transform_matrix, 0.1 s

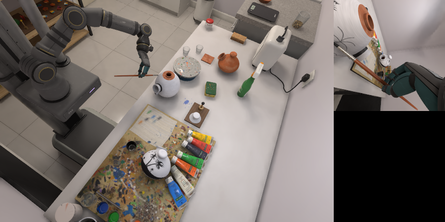R 376 285 915, -10 -62 -78, 84 -48 27, 7, tips 13 33 104, 18 50 105, 4 54 105. Base. Camera 750 -212 1633, -18 46 -87, 87 49 8
matrix: 0.536 0.838 -0.104 0.376 0.623 -0.476 -0.621 0.285 -0.570 0.268 -0.777 0.915; gripper: 0.007; thumb: 0.013 0.033 0.104; index: 0.018 0.050 0.105; middle: 0.004 0.054 0.105
base: 0.000 0.000 0.000

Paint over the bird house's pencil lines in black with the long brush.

matrix: 0.476 0.867 -0.145 0.386 0.641 -0.455 -0.618 0.282 -0.602 0.201 -0.772 0.922; gripper: 0.004; thumb: 0.013 0.034 0.104; index: 0.017 0.048 0.105
